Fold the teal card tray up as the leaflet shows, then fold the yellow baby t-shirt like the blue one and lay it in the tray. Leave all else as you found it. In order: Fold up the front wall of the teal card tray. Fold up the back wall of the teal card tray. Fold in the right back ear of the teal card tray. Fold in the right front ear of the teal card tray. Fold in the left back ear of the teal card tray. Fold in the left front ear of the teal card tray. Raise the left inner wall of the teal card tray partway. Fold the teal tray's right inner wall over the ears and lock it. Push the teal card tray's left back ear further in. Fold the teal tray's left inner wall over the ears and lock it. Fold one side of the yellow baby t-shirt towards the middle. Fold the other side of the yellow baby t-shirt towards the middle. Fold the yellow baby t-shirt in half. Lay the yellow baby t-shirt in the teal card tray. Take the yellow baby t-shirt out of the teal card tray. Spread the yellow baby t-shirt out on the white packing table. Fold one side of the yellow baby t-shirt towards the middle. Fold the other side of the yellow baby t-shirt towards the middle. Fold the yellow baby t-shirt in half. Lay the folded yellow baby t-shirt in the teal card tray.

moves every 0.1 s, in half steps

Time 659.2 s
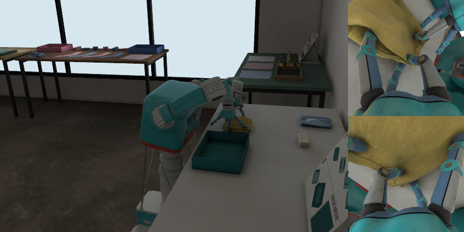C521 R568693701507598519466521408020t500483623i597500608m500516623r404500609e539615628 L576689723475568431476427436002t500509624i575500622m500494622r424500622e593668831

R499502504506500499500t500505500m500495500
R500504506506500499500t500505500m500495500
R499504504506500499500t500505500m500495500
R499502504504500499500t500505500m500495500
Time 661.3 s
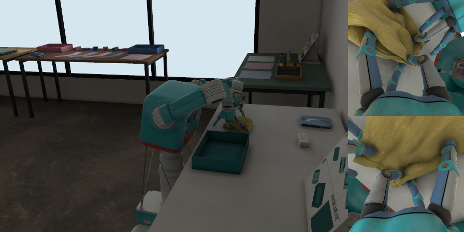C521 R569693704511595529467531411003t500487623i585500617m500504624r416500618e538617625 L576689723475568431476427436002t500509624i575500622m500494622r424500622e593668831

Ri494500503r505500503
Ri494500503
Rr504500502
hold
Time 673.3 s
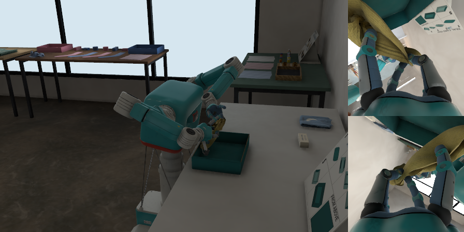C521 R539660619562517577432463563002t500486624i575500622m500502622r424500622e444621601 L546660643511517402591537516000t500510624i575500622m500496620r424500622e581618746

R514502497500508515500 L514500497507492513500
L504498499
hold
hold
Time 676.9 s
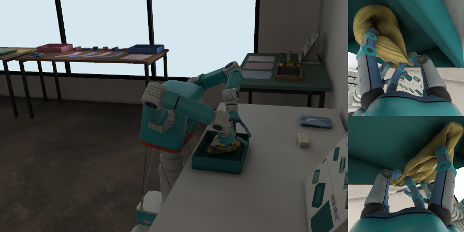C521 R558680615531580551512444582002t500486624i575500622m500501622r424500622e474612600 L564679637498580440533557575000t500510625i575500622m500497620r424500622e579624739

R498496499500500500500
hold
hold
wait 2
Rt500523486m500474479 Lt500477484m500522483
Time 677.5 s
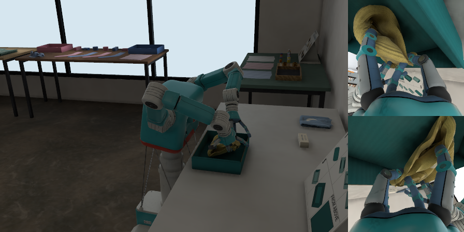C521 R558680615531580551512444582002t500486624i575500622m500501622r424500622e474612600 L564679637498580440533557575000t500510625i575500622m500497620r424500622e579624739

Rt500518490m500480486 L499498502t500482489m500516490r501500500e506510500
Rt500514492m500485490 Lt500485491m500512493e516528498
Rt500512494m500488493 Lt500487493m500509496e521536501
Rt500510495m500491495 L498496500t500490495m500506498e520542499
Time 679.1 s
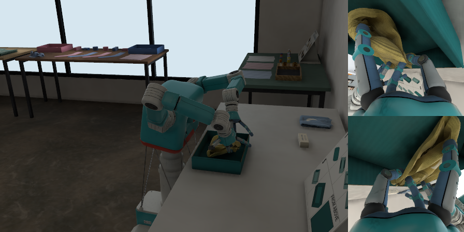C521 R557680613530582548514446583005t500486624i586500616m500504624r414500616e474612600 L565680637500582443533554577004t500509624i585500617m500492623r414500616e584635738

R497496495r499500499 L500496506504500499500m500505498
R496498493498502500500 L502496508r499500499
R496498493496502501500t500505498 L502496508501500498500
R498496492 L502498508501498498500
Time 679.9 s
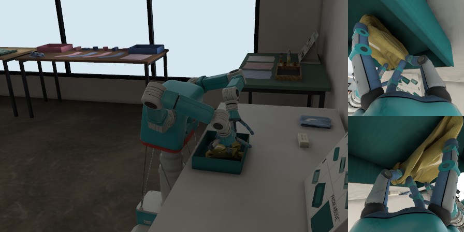C521 R557680609530585544515450585005t500487624i587500615m500505624r412500615e474612600 L566680641502584447533550580001t500507623i587500615m500492623r412500615e584634739

R497498495 L500498506502500500500
Rr499500499
hold
Li501500499
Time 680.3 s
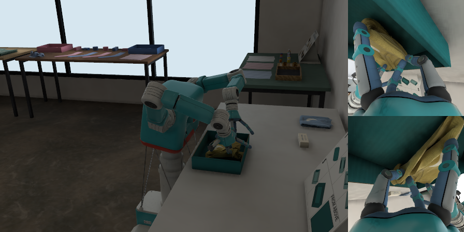C521 R556680609529585543515451586005t500487624i587500615m500505624r411500614e474611600 L566680641502585447533549580001t500507623i588500615m500493623r412500615e584634739

R498496500r501500500
hold
Li499500500
hold
R498498500
R498500500496500501500e494506493 L498496499
R496502499494502501500e494508493 L497498497
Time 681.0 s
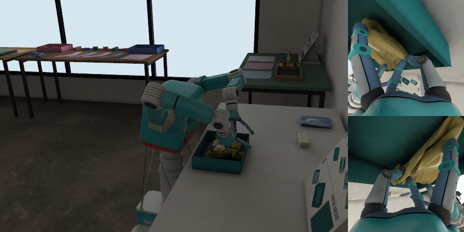C521 R556680609529586543515452586005t500487624i587500615m500505624r413500615e473612600 L566680641502585447533549580001t500507623i587500615m500493623r412500615e584634739

R495506497492502502500e495502497 L495498497498500500500
R495506497490502502500e498500500 L495498497
R496506499490502502500 L495498497
R496506499491502504500e500498502 L495498495499500502500
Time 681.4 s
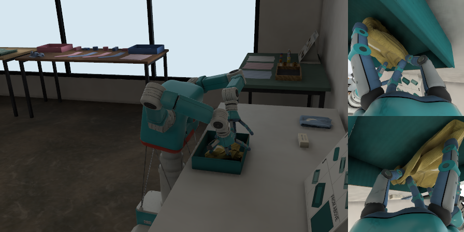C521 R555682608528589537518458589005t500487624i587500615m500505624r413500615e473612600 L565680640501585447533550580001t500507623i587500615m500493623r412500615e584634738

R495504497491502504500 L495496495
R493506498490502502500e500500500 L495498495
R494506500490500502500 L493498496498502500500
R496506499490500502500e502500500 L495498495
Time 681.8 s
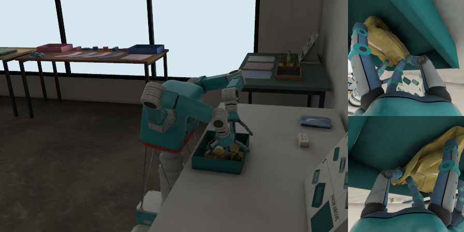C521 R554684607526592530520464591004t500487624i587500615m500505624r413500615e473611600 L564680639500584446533551579001t500507623i587500615m500493623r412500615e584635738

R495506497491502504500e502502500 L495498497498500500500e501514498
R495506497493502504500 L495498497e504516499
R496504499494502501500e500502500 L495498497e503518497
R498500500496500501500e499504496
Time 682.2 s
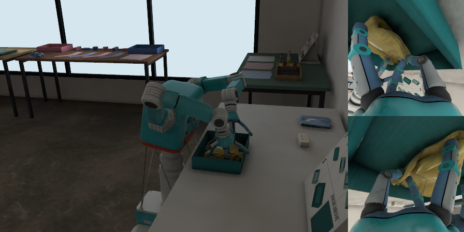C521 R554686606524594524522470593004t500487624i587500615m500505624r413500615e473612600 L563680638500584445533552579001t500507623i587500615m500493623r412500615e584637737

R498498500498500500500e499502496
hold
hold
hold
hold
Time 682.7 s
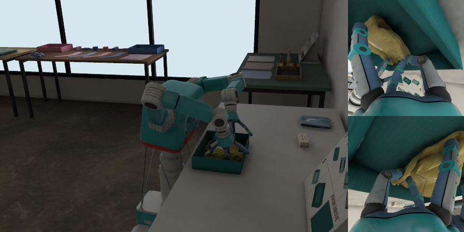C521 R554686606524594524522471593004t500487624i587500615m500505624r413500615e473612600 L563680638500584445533552579001t500507623i587500615m500493623r412500615e584638737

hold
hold
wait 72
R498498499 L502498500
L506498499
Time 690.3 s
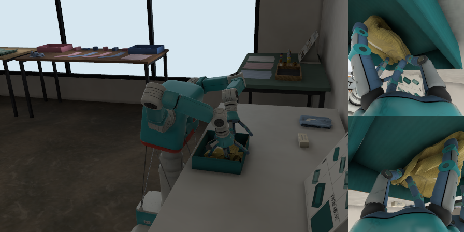C521 R554686606524594524522471593004t500487624i587500615m500505624r413500615e473612600 L564680638500584445533552579001t500507623i587500615m500493623r412500615e584638737

R496498499 L509498496
L511498493
R494496500 L513498493
L513498495
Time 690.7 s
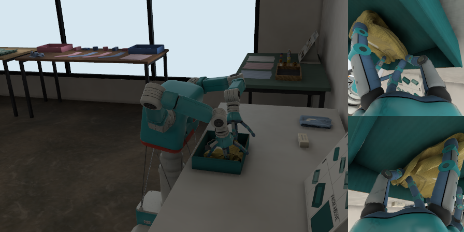C521 R553686606524594524522471593004t500487624i587500615m500505624r413500615e472612599 L567680637500584445533552579001t500507623i587500615m500493623r412500615e584639736

R496498499 L513496495
R496498499 L513496495e503516497
L511498495e504524499
R496498501 L507498496e501518498
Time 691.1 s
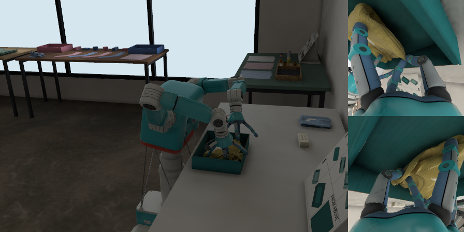C521 R553686606524594524522471593004t500487624i587500615m500505624r413500615e471613599 L570681635500584445533552579001t500507623i587500615m500493623r412500615e584642736

hold
hold
hold
L500498500
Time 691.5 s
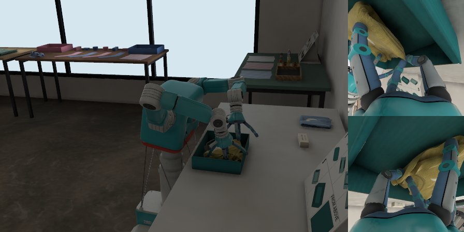C521 R552687606524594524522471593004t500487624i587500615m500505624r413500615e471613599 L570680635500584445533552579001t500507623i587500615m500493623r412500615e584643735

R498496500
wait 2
R500496500 L494498501
L489498505
R502496501 L485496508
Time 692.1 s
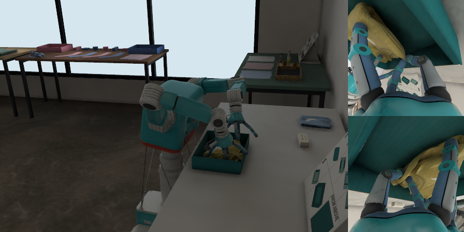C521 R553686606524594524522471593004t500487624i587500615m500505624r413500615e471613599 L569681636500584445533552579001t500507623i587500615m500493623r412500615e584643735

R504498501 L484496508
R504498499 L483496506
R502498500 L483498506
R502496500 L484496508
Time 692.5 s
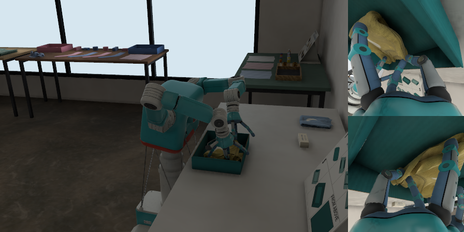C521 R553686606524594524522471593004t500487624i587500615m500505624r413500615e472612599 L565680637500584445533552579001t500507623i587500615m500493623r412500615e584642736

R504496499 L484496508
R504496499 L483496506
R502496501 L483498506
R502496501 L485498506
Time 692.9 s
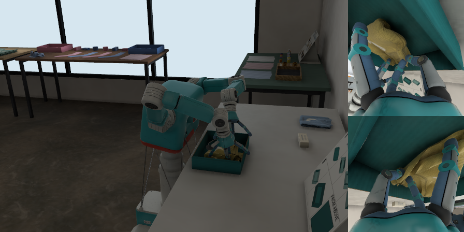C521 R555686605524594524522471593004t500487624i587500615m500505624r413500615e474612600 L562680638500584445533552579001t500507623i587500615m500493623r412500615e584641736

L491496504
L495496503
hold
hold
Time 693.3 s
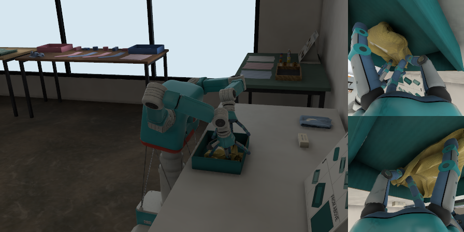C521 R555686605524594524522471593004t500487624i587500615m500505624r413500615e474612600 L561680639500584445533552579001t500507623i587500615m500493623r412500615e585641737

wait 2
Rt500503498i502500499m500495497r498500499
Rt500501499i505500496m500502499r496500498
Rt500498499i507500494m500509499r494500496
Rt500497499i506500495m500510499r494500495
Rt500497500i507500494m500510499
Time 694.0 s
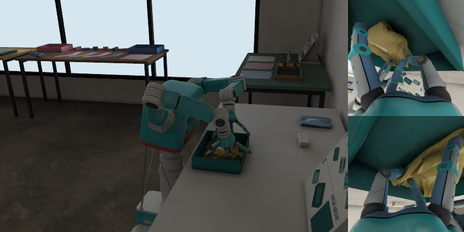C521 R555686605524594524522471593012t500485623i592500613m500511623r407500611e474612600 L561680639500584445533552579001t500507623i587500615m500493623r412500615e585641737

Rm500506500r497500497
Ri502500498m500502500r498500498
hold
Rr498500498
R498496499r498500498
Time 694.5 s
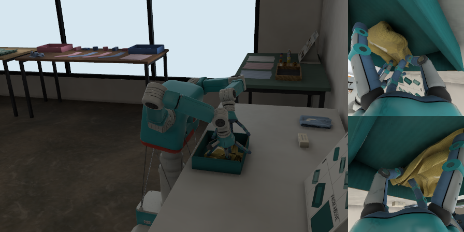C521 R555686605524594524522471593019t500483623i596500609m500516623r408500612e474612600 L561680639500584445533552579001t500507623i587500615m500493623r412500615e585641737

Rr496500496
hold
R499496494
R495494489
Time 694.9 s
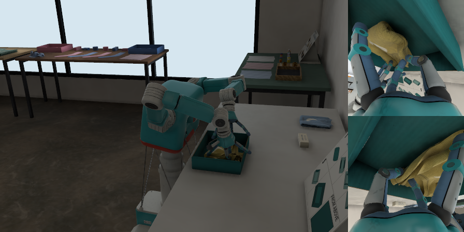C521 R555686604524594524522471593019t500483623i596500609m500516623r408500612e474612600 L561680639500584445533552579001t500507623i587500615m500493623r412500615e585641737

R494494485
R493492481
R493488481
R494484483
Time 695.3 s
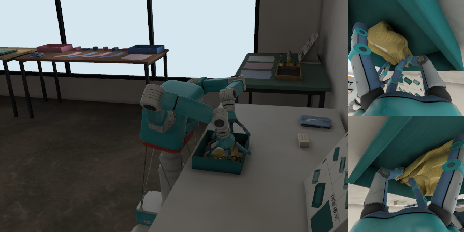C521 R554684601524594524522471593019t500483623i596500609m500516623r408500612e472613599 L561680639500584445533552579001t500507623i587500615m500493623r412500615e585641737

R494478485
R494472485
R493468487
R493464489
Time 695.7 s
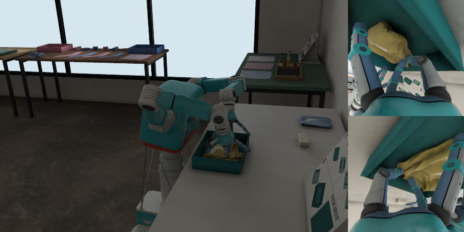C521 R552678597524594524522471593019t500483623i596500609m500516623r408500612e470614599 L561680639500584445533552579001t500507623i587500615m500493623r412500615e585641737

R493460489
R492456492
R490450494
R490446494
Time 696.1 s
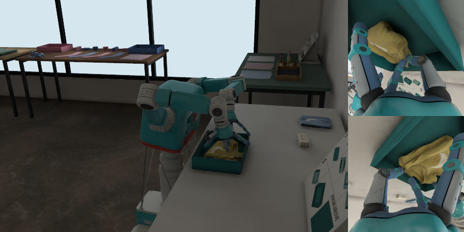C521 R551670596524594524522471593019t500483623i596500609m500516623r408500612e468613600 L561680639500584445533552579001t500507623i587500615m500493623r412500615e585641737

R491458496
hold
hold
hold
hold
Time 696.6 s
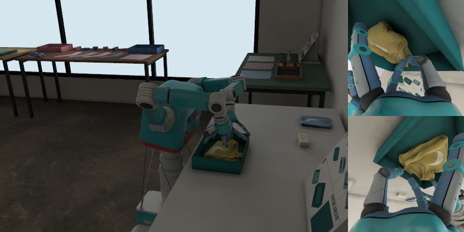C521 R550665595524594524522471593019t500483623i596500609m500516623r408500612e467612600 L561680639500584445533552579001t500507623i587500615m500493623r412500615e585641737

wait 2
L503498497498500500500
L507498496
L513498495499500502500
L517498494496502501500
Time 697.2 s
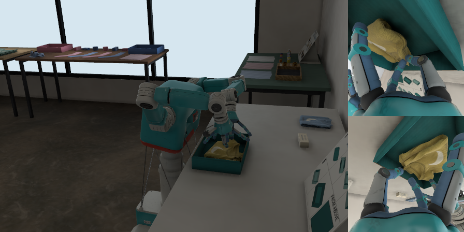C521 R550665595524594524522471593019t500483623i596500609m500516623r408500612e467612600 L563680638499583444532553578001t500507623i587500615m500493623r412500615e585642737

L520498491496502501500
L520498491496500501500
L518498491
L519498493496500501500
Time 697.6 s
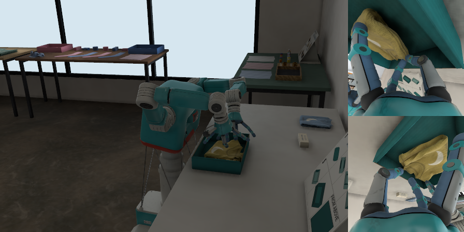C521 R550665595524594524522471593019t500483623i596500609m500516623r408500612e467612600 L567680636498582442532555577001t500507623i587500615m500493623r412500615e586644737

L515498494
L511496495
L503496497
hold
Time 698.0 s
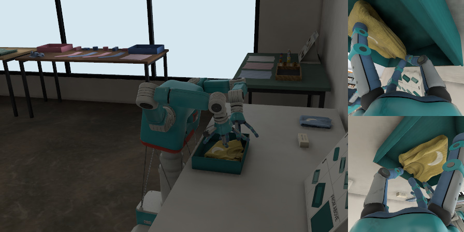C521 R550665595524594524522471593019t500483623i596500609m500516623r408500612e467612600 L570680635498581441532556576001t500507623i587500615m500493623r412500615e586645737

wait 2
Lt500499499i502500499m500503498r499500499
L500496502t500503500i505500497m500499499r495500497
Lt500506501i508500495m500494500r492500494
Lt500507501i506500495m500493501
Lm500494501r497500497
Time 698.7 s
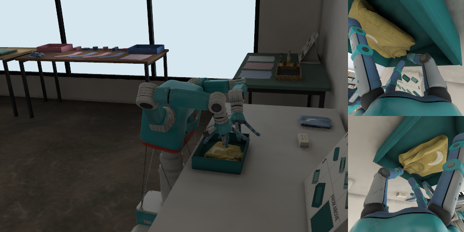C521 R550665595524594524522471593019t500483623i596500609m500516623r408500612e467612600 L570680635498581441532556576012t500513623i594500610m500488623r406500611e586645737

Lt500502500i502500498r497500497
Lm500499500
hold
L498496500
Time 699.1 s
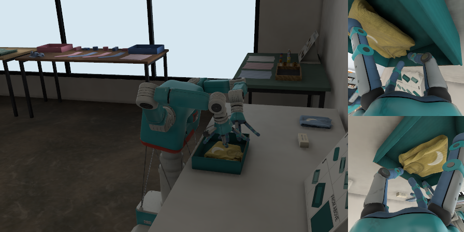C521 R550665595524594524522471593019t500483623i596500609m500516623r408500612e467612600 L570680635498581441532556576015t500514623i594500610m500486623r406500611e586645737

L499494502i503500497
hold
L501492504
L501490506
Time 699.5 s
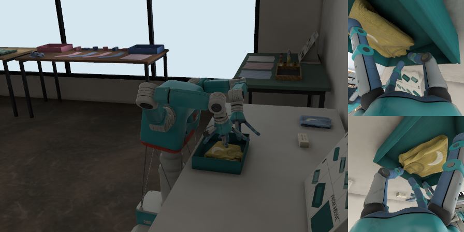C521 R550665595524594524522471593019t500483623i596500609m500516623r408500612e467612600 L570680635498581441532556576015t500514623i594500610m500486623r406500611e586645737

L500488508i503500497
L501488512
L502484516
L505476521e511482520
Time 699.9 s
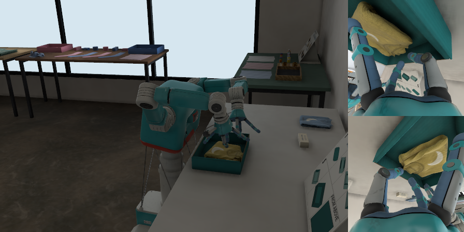C521 R550665595524594524522471593019t500483623i596500609m500516623r408500612e467612600 L571677638498581441532556576015t500514623i594500610m500486623r406500610e588643739

L504470526
R498496500 L504466534
L504464540
L505462544
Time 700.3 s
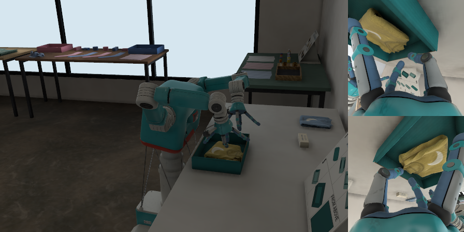C521 R550665595524594524522471593019t500483623i596500609m500516623r408500612e467612600 L572670646498581441532556576015t500514623i594500610m500486623r406500610e591639746

L503466547
L502468549
L503468553
L502470559
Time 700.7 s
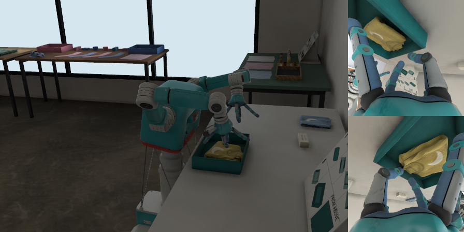C521 R550665595524594524522471593019t500483623i596500609m500516623r408500612e467612600 L573663657498581441532556576015t500514623i594500610m500486623r406500610e595636755

L502470564e518482555
L501472568e517484558
L499472570e516486564
L500474574
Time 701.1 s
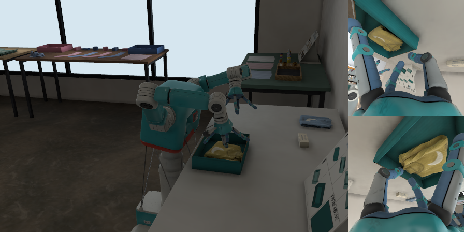C521 R550665595524594524522471593019t500483623i596500609m500516623r408500612e467612600 L574658672498581441532557576015t500514623i594500610m500486623r406500610e599633767

L501474576
L500482556
L498490523
hold
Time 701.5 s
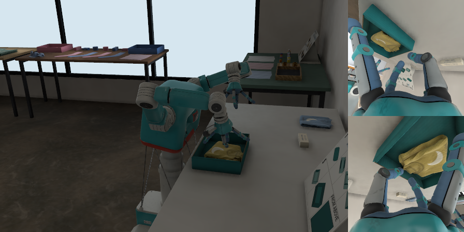C521 R550665595524594524522471593019t500483623i596500609m500516623r408500612e467611600 L574655681498581441532556576015t500514623i594500610m500486623r406500610e600631777

hold
R502502508496500501500t500498500m500502501
R506508515492500500500t500495500m500505501e505496505
R510514522487498499500m500505500e505498503
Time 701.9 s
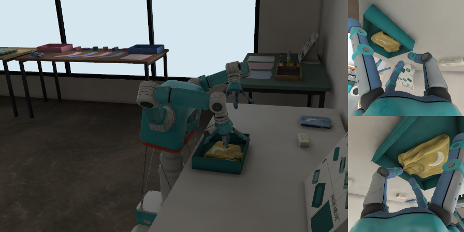C521 R551667597524595520522475594025t500480623i596500609m500519623r408500612e467611601 L574655681498581441532556576015t500514623i594500610m500486623r406500610e600631777

R513520526484496500500e509498502
R513524526482496501500e512492507
R510524524484498500500e512492507 L499498502
R509524520484498500500e511498501
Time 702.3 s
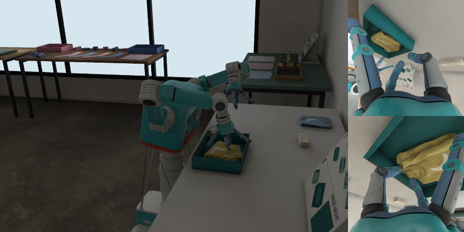C521 R554672601523597510520486597029t500479623i596500609m500521623r408500612e470609602 L574655681498581441532556576015t500514623i594500610m500486623r406500610e600632777

R506526515484496500500e512502497
R505532511485496500500e511506493
R504536507489498499500e511504495
R501538504493498498500e510508491
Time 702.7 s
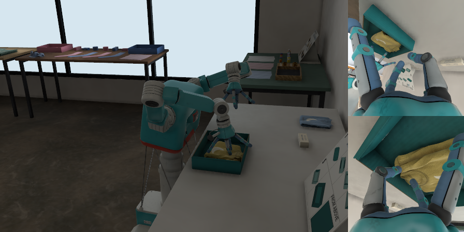C521 R555680604523597499518497598029t500479623i596500609m500521623r408500612e472610601 L574655681498581441532556576015t500514623i594500610m500486623r406500610e600632777

R501538504494496500500e509514487
R499532502496498499500
R499522502496498499500
R499508502
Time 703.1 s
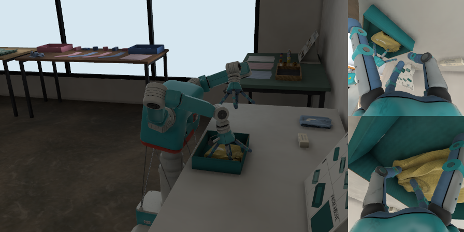C521 R555687604524597496516500599029t500479623i596500609m500521623r408500612e474612600 L574655681498581441532556576015t500514623i594500610m500486623r406500610e600632777

hold
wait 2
R498498500
R498504500
R498508500
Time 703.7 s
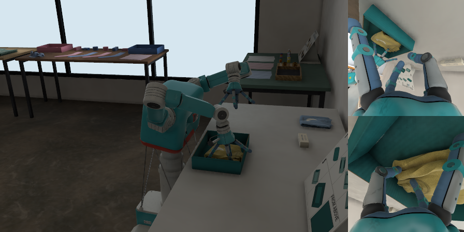C521 R555688604524597496516500599029t500479623i596500609m500521623r408500612e475612600 L574655681498581441532556576015t500514623i594500610m500486623r406500610e600632777

R498506500
hold
hold
R500496500
Rt500505500m500496500
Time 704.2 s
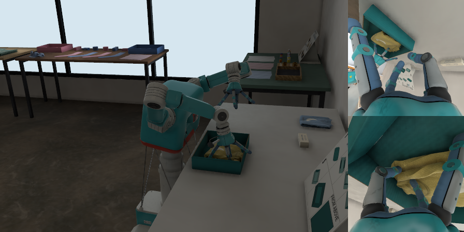C521 R555689604524597496516500599029t500479623i596500609m500521623r408500612e475612600 L574655681498581441532556576015t500514623i594500610m500486623r406500610e600632777

hold
Rt500506500m500495500
Rt500506500m500495500
Rt500506500m500495500
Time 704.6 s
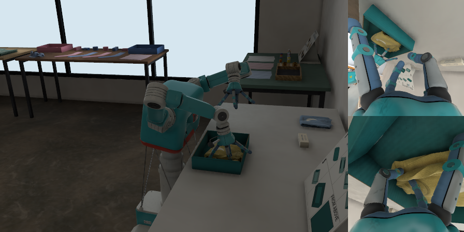C521 R556689604524597496516500599018t500485623i596500609m500517623r408500612e475612600 L574655681498581441532556576015t500514623i594500610m500486623r406500610e600632777

Rt500506500m500495500
Rt500506500m500495500
Rt500506500m500495500
Rt500506500m500494500
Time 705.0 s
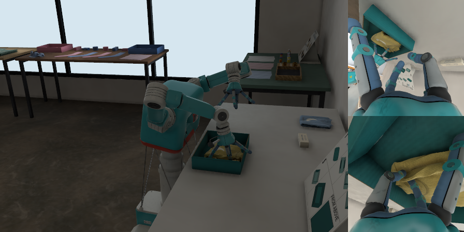C521 R556689604524597496516500599006t500492624i596500609m500512624r408500612e475612600 L574655681498581441532556576015t500514623i594500610m500486623r406500610e600632777

Rt500506499m500494499
Rt500507499m500493499
Rt500507498m500491499
Rt500505497m500493497
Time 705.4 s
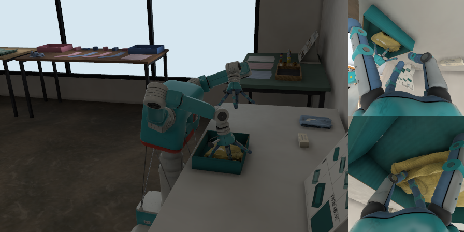C521 R556689604524597496516500599003t500495625i596500609m500511625r408500612e475612600 L574655681498581441532556576015t500514623i594500610m500486623r406500610e600632777

Rt500509495i497500503m500488494r498500498
R498498500i495500504r499500499
Rt500510496i495500504r501500500
hold
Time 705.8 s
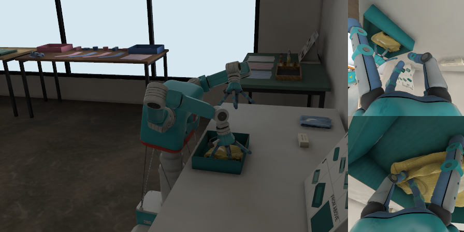C521 R555689604524597496516500599002t500495625i592500612m500510626r410500614e475612600 L574655681498581441532556576015t500514623i594500610m500486623r406500610e600632777

Ri496500503
Ri496500503r498500498
hold
hold
